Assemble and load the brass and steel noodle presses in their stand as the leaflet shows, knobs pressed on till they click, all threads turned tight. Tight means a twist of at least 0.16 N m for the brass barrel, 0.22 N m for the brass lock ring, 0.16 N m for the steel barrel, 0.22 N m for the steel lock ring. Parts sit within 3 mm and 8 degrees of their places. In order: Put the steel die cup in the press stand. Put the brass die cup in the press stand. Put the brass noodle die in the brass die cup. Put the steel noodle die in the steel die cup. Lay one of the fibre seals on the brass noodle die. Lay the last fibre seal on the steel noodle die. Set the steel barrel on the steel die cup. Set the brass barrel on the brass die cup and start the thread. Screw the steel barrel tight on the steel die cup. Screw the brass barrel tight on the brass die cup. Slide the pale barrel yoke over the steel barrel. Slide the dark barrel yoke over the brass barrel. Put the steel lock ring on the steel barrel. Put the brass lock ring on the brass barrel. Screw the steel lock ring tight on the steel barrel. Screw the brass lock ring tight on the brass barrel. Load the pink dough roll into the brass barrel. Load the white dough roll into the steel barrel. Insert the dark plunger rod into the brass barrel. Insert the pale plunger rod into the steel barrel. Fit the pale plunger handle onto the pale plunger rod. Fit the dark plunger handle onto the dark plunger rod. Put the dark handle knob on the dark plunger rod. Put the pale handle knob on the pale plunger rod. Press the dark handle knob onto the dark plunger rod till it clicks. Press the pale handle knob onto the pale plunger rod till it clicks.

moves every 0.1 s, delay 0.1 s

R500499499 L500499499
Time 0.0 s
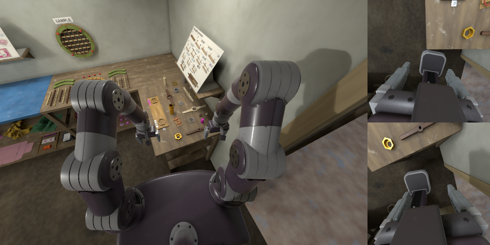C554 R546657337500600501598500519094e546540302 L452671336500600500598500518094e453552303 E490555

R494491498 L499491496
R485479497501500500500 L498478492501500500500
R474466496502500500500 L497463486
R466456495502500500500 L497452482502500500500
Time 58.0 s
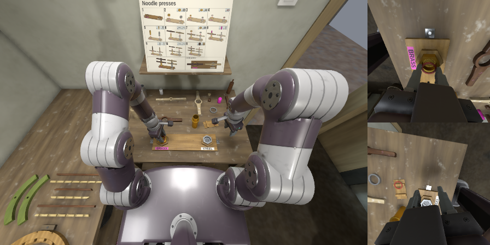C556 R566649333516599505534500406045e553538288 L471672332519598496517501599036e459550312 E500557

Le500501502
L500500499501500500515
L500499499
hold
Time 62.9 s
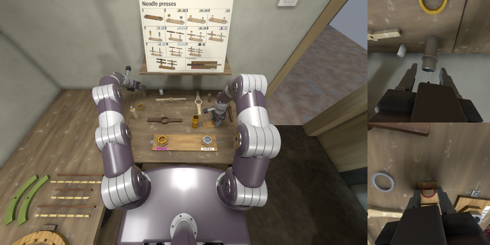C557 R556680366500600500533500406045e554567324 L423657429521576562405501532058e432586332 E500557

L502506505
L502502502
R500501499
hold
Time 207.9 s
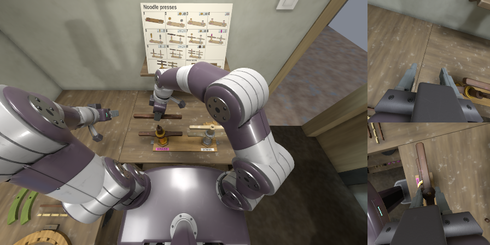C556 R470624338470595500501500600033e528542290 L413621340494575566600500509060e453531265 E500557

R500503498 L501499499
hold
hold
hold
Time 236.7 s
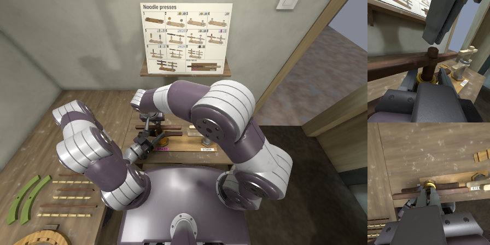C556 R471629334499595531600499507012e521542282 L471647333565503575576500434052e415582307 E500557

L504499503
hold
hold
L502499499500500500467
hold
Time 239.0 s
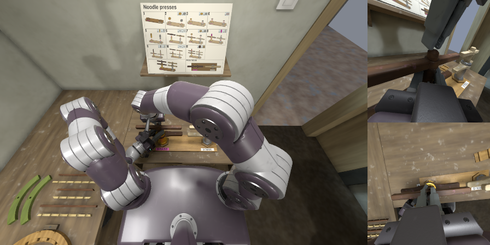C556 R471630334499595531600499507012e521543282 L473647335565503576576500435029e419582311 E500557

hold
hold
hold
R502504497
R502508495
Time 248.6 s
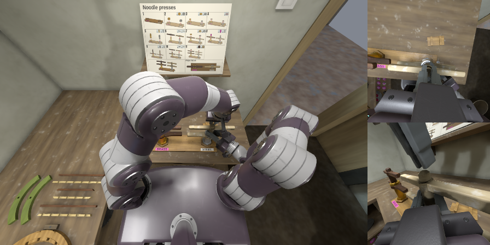C556 R538647335429504570570500571029e585578300 L539630336502595531600500494012e490540284 E500557

R499497500 L499505499
R499496500 L499506499
L499507499
R499495499 L498508499
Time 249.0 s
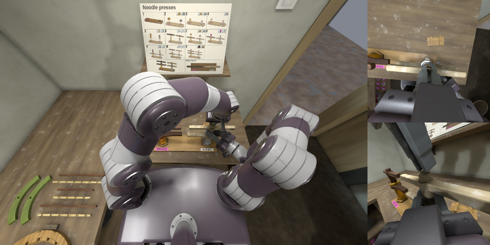C556 R538647335429505570571500571029e585577299 L539631336502595531600500493012e490540284 E500557

hold
hold
R498496499 L498504499
R499498499 L498500499
R499500499 L499498499
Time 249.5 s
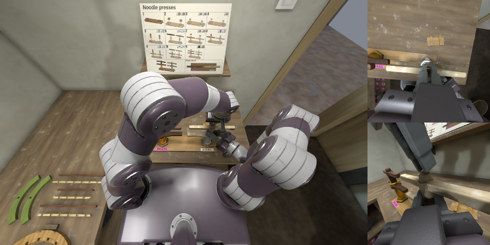C556 R538647335429505570571500571029e585577299 L539631336502595531600500493012e490540284 E500557

L499496499501500500528
L499495499
R499500499 L499497499500500500500
hold
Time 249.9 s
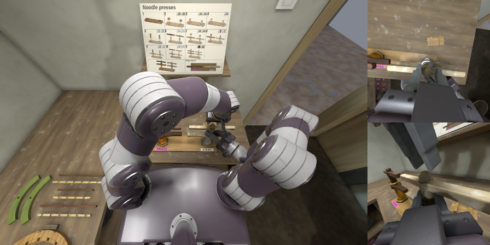C556 R538647335429504570570500571029e585578300 L539630336502595531600500493040e490540283 E500557

L499500499
L499504498
L498508496
L498509495
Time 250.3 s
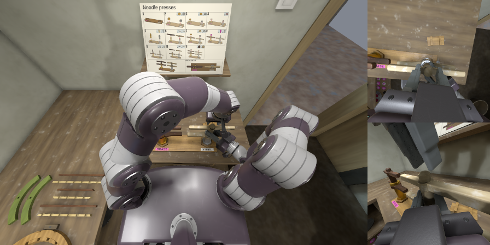C556 R538647335429504570570500571029e585578300 L539631336502595531600500494040e490540284 E500557

L499507495
hold
hold
hold
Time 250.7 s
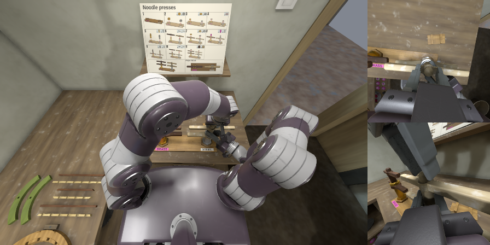C556 R538647335429504570570500571029e585578300 L539634334502595531600500493040e491540284 E500557

L498499500500500500473
hold
L498500499
hold
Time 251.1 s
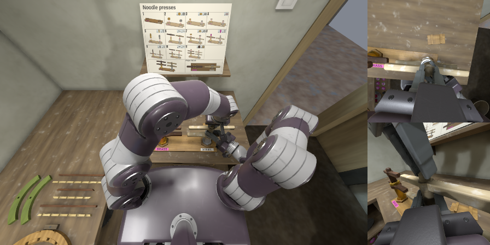C556 R537647335429504570570500571029e585578300 L539634334502595531600500493023e491540284 E500557

L499499499
L499498499
L499497499
L498496499
hold
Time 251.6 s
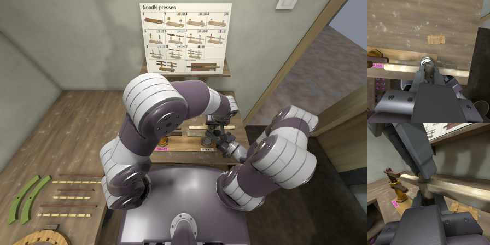C556 R537647334429504570570500571029e585578300 L539634334502595531600500493023e491540284 E500557

hold
hold
R500500500500500500521 L499498499
R501500498 L499499499500500500514
R506499491 L499500499
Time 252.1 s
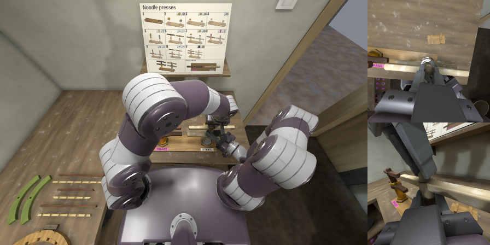C556 R538647335429504570570499571047e585578300 L539634334502595531600500493023e491540284 E500557

R511498484 L499498499
R516497480 L499490499
R520496477500501500500 L497480499500499500500
R530495472499505499500 L487471499500497500500
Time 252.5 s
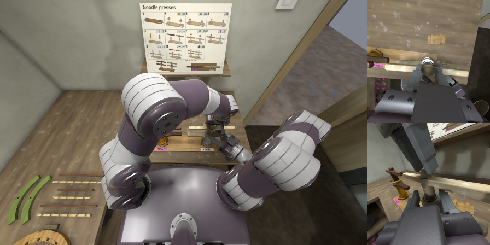C556 R542647329429504570571499571050e591577293 L539633334502595531600500493037e490540283 E500557

R541493469497510498500 L475466499500494500523
R546491476495518496500 L462471499500492500500
R546490485493523495500 L453479500500491500500
R537491492494521496500 L454491500500492501500
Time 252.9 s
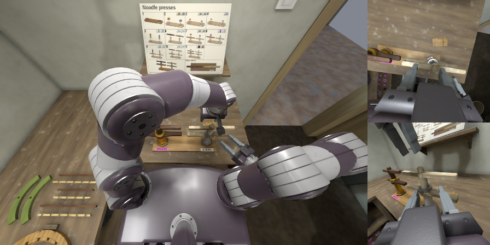C556 R559644318442509581581500559050e599571272 L529620334500595531600500501060e480534279 E500557

R525494497495516497500 L462501500500494501500
R514497500 L477510501500496501500
R505499500499503500500 L489514501500497501500
L496509500
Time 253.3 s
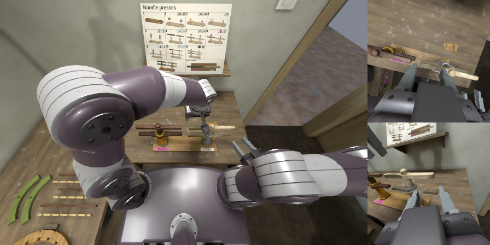C556 R571642316462518591592500539050e596564263 L515619334498595531600499509060e473531275 E500557

hold
hold
hold
hold
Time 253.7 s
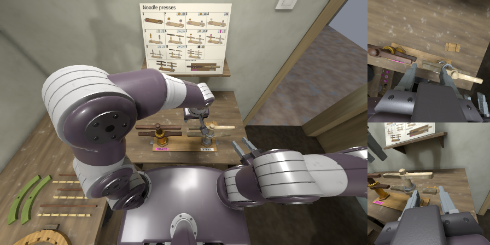C556 R571642316463518591593500538050e596564262 L514622334496595531599500511060e473532276 E500557

hold
hold
hold
hold
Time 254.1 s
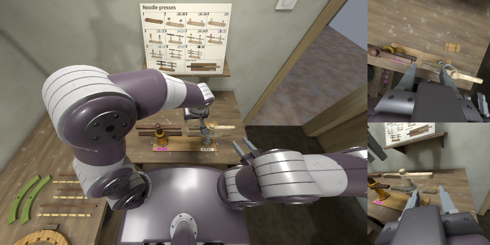C556 R571642316463518591593500538050e596564262 L514622334496595531599500511060e473532276 E500557

hold
hold
hold
hold
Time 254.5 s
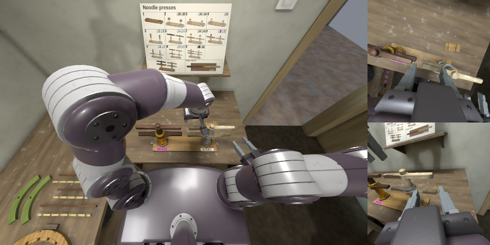C556 R571642316463518591593500538050e596564262 L514622334496595531599500511060e473532276 E500557

done
